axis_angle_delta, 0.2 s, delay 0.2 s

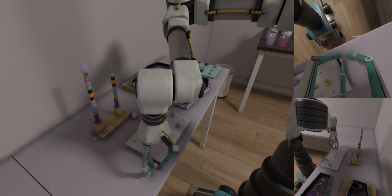R 335 166 12, 0 0 -100, 81 58 0, 21, tips 0 -17 199, 15 8 199, -14 8 199. Camera 167 430 492, 47 -67 -57, -83 -56 -3

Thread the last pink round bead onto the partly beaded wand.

position: 0.0 0.0 -0.1; rotation: 0.90 -0.44 0.05 0.2; gripper: 1.5; thumb: 0.0 0.0 0.0; index: -0.7 -0.3 0.0; middle: 0.1 -0.1 0.0
